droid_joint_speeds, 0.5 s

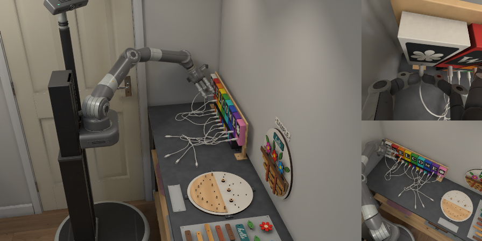R joints -61 64 -46 57 6 53 107, 756 449 978, 55 -8 -83, 2 -99 10, 3, tips 0 -16 160, 30 126 155, 0 11 161, -30 126 155. Torso joints 764. Base. Camera 215 -1890 2144, 13 85 -50, 99 -16 -1

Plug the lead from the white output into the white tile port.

[-0.06, 0.00, -0.03, 0.06, 0.01, -0.07, 0.07, 0.93, 0.000, -0.031, 0.015, 0.000, 0.000, 0.000, 0.000, 0.042, 0.022, 0.000, 0.000, 0.000, 0.000, 0.000, 0.000, 0.000]
